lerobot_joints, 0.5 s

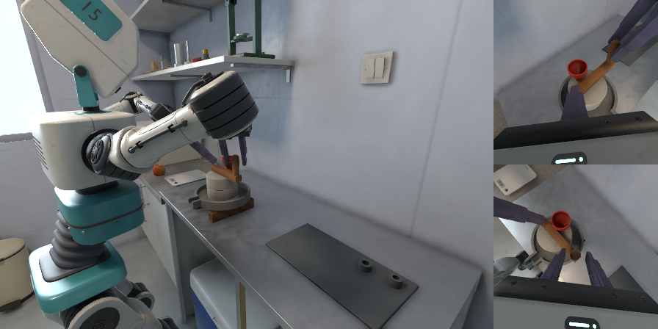R joints -28 114 51 127 -70 70 -157, 412 -231 220, 35 23 -91, 53 -85 -1, 50. L joints 109 22 -94 124 64 -61 69, 427 -84 191, 50 -50 -71, -70 -71 0, 0. Torso joints 328. Base. Camera -119 -805 453, 68 67 -30, 70 -72 -2
{"right_j1.pos": -28.1, "right_j2.pos": 113.9, "right_j3.pos": 51.1, "right_j4.pos": 126.8, "right_j5.pos": -70.1, "right_j6.pos": 69.7, "right_j7.pos": -157.0, "right_grip.pos": 39, "left_j1.pos": 108.7, "left_j2.pos": 22.4, "left_j3.pos": -94.1, "left_j4.pos": 123.9, "left_j5.pos": 64.5, "left_j6.pos": -61.1, "left_j7.pos": 69.0, "left_grip.pos": 0, "t1.pos": 327.7, "forward.pos": 0.0, "left.pos": 0.0, "turn_left.pos": 0.0}

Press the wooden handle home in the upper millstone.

{"right_j1.pos": -15.5, "right_j2.pos": 102.8, "right_j3.pos": 54.7, "right_j4.pos": 129.1, "right_j5.pos": -62.7, "right_j6.pos": 86.6, "right_j7.pos": -159.4, "right_grip.pos": 39, "left_j1.pos": 116.7, "left_j2.pos": 32.1, "left_j3.pos": -87.5, "left_j4.pos": 134.7, "left_j5.pos": 76.6, "left_j6.pos": -64.7, "left_j7.pos": 68.6, "left_grip.pos": 0, "t1.pos": 326.9, "forward.pos": 0.0, "left.pos": -0.1, "turn_left.pos": 0.0}
